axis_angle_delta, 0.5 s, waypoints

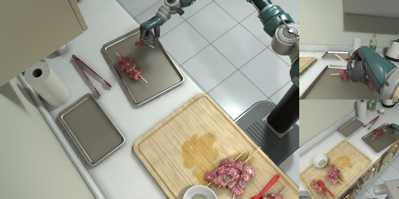R 457 -564 149, 61 47 -63, 79 -33 52, 0, tips 18 38 105, 19 51 108, 7 45 62, -10 43 56, -22 42 51. Camera 819 94 1248, -18 -37 -91, -79 60 -9

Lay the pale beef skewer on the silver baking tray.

position: 0.1 3.7 -8.2; rotation: -0.94 0.30 0.14 22.4; gripper: 0.0; thumb: 0.3 1.9 -1.3; index: 0.5 -1.9 -1.7; middle: 0.0 0.0 0.0; ring: 0.0 0.0 0.0; little: 0.1 -0.1 0.1
